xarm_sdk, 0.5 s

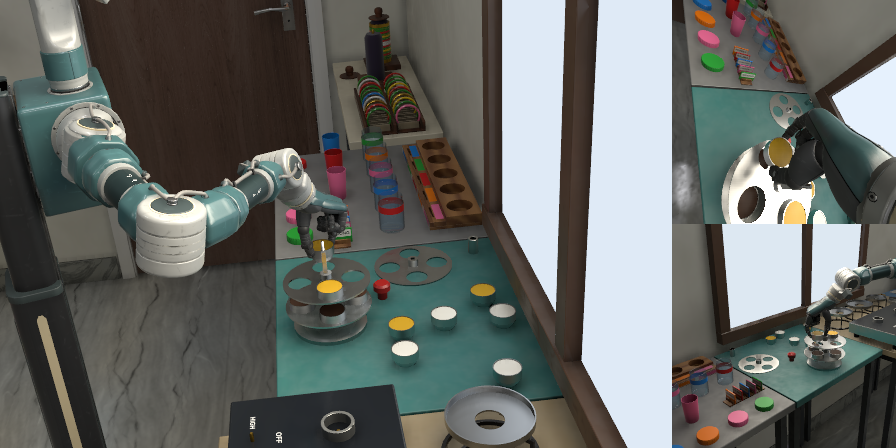R 432 -207 948, 0 0 -100, 87 50 0, 28, tips 15 17 124, 15 75 125, 7 45 63, -10 43 56, -22 42 51. Base. Camera 23 -1631 1745, 26 85 -46, 94 -34 -9
arm.set_servo_cartesian([432.0, -207.1, 948.3, -179.8, 0.1, 119.8])
arm.set_gripper_position(250)
arm.move_thumb(14.5, 16.5, 124.1)
arm.move_index(14.9, 74.9, 125.4)
arm.move_middle(6.6, 44.6, 63.1)
arm.move_ring(-10.0, 42.6, 55.8)
arm.move_little(-21.8, 41.5, 51.1)
base.move(0.0, 0.0, 0.0)

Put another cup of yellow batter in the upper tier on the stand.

arm.set_servo_cartesian([432.8, -210.3, 935.8, -179.6, 0.0, 119.8])
arm.set_gripper_position(115)
arm.move_thumb(14.9, 28.9, 122.3)
arm.move_index(16.1, 63.0, 123.4)
arm.move_middle(6.6, 44.2, 63.2)
arm.move_ring(-10.1, 42.8, 55.4)
arm.move_little(-21.4, 41.6, 51.3)
